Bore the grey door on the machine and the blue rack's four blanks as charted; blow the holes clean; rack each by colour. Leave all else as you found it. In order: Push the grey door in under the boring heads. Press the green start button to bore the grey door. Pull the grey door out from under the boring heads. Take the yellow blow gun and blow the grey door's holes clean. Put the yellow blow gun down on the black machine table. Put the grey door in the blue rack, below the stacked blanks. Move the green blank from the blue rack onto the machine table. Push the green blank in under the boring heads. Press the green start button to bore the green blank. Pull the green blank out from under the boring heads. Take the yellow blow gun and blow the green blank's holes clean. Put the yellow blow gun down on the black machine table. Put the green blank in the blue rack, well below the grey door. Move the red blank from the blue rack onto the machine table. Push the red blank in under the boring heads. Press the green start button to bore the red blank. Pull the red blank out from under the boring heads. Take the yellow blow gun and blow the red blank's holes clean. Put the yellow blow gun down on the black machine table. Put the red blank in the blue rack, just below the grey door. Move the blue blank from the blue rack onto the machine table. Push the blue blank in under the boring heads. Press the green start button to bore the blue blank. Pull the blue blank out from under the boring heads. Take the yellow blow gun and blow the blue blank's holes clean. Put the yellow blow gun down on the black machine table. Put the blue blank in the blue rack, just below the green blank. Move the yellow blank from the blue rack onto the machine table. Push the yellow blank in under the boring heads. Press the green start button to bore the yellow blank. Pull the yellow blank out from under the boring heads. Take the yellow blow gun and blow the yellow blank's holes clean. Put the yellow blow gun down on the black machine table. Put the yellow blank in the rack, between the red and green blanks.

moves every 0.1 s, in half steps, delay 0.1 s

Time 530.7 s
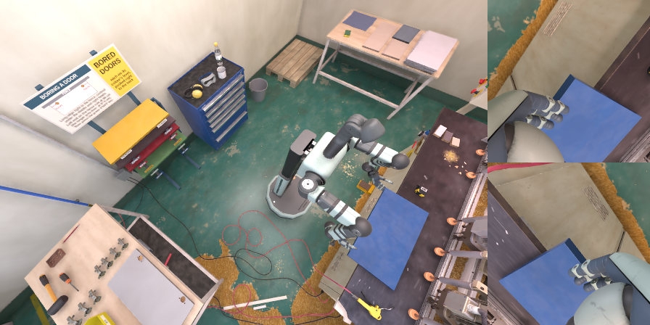C566 R642818232577489438508599493081t513489603i518589604m504589605r489590602e617731260 L728818332573490433492401507081t512511603i518411604m503411605r489410602e691734344

R497498502
hold
R497500502501500502500
R500504503503500505500 L500504500503500505500
R503510500508500511500 L502512496508500511500
R508520497516500518500e439462463 L505520494516498518500e534446562
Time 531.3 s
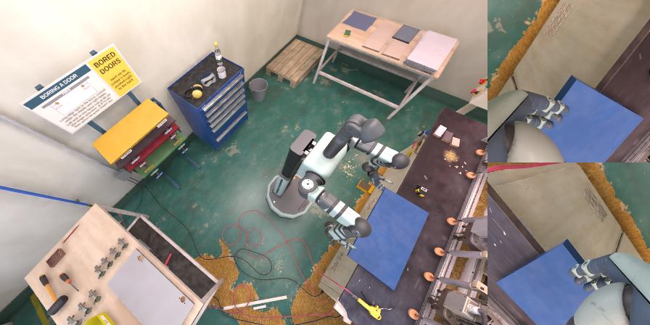C566 R642819232578491437507600495081t513489603i518589604m504589605r489590602e615729259 L728819332573492432494400506081t512511603i518411604m503411605r489410602e692732345

R511526495520502525500e434468463 L509526491522496524500e532450566
R513530491524504530500e446480472 L513528488524496527500e523464557
R515530490524504530500e463494480 L515532487524496527500e517482542
R516526488517502524500e481506487 L517528486521496522500e514498527
R517524486514502520500e491514491 L518524484517496517500e514510520
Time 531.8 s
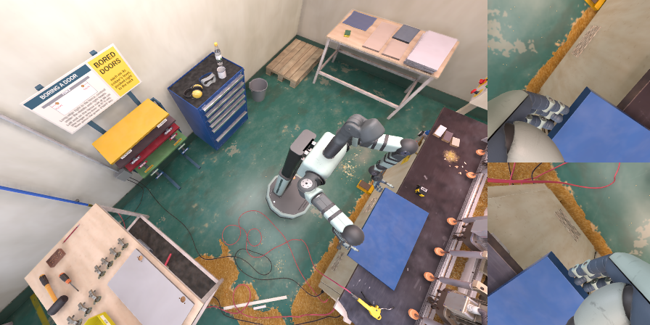C566 R646827230575520437485598513081t513489603i518589604m504589605r489590602e601723250 L730828328573519435515402488081t512511603i518411604m503411605r489410602e699722360

R518518484e502516496 L518518484e513516518
R520508483502500503500e507514500 L520508483504500502500e513518518
R527502479e502516496 L527502479e513518518
R533498471e497520492 L535498470e512522516
R544498461e505522497 L544500461e512528513
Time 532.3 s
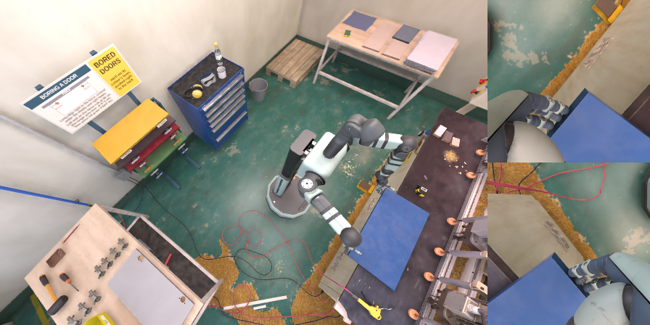C566 R651832226572531438476595520081t513489603i518589604m504591605r489590602e600726249 L736832323572531438524405480081t512511603i518411604m503408605r489410602e703725366

R546500457e515520504 L547500456m500503501e507526503
R547498456 L549500458e504528495
R545498460m500498500 L544500459m500503501e504532495
R545496460m499497500e510532500 L545498460
R544498461e509540499 L545498460m500503501
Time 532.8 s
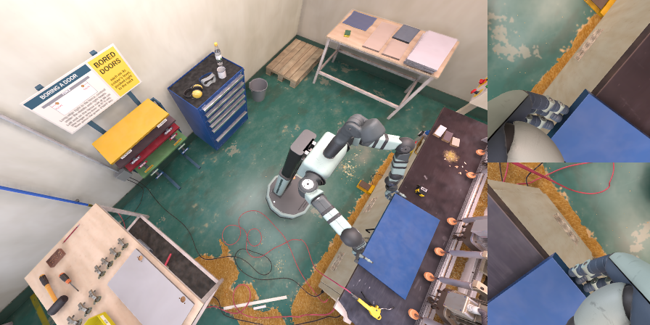C566 R664832214572531438476595520081t513489603i518589604m504591605r489590602e603731250 L749832312572531438523405480081t512511603i518411604m503410605r489410602e705732367

R543498460 L543498460
R540498464m500497501 L541498461
R535498470 L536500467e496540483
R529498475 L529500475e497538490
R522498482 L522498482498500501500m500501500
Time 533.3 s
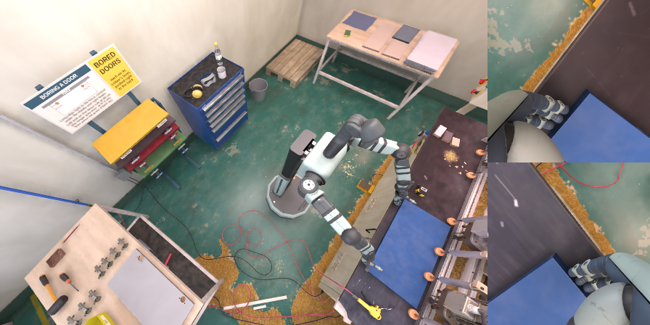C566 R675832204572531438476595520081t513489603i517589604m503589605r489590602e607739251 L760832301572531438523405480081t512511603i518411604m503411606r489410602e703740362

R517496486m501498501 L517498486
R515498487 L515498487499500498500
R513498488m501498501 L513498488m500500499
R509500491 L510500490
R510498493 L510500493m500501500
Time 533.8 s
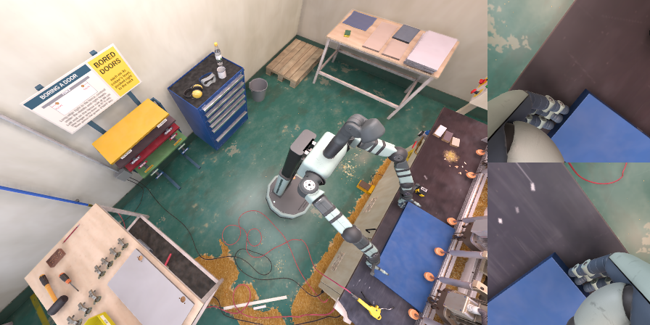C566 R680832200572531438476595520081t513489603i517589604m504590605r489590602e610744253 L765832297572531438524405480081t512511603i518411604m503410605r489410602e702745359

Lm500502501
Rm500496501 L508502494m501503502
hold
Rm499495501 Lm501504502
L507502495t500493502i500506502m500505502r501502500
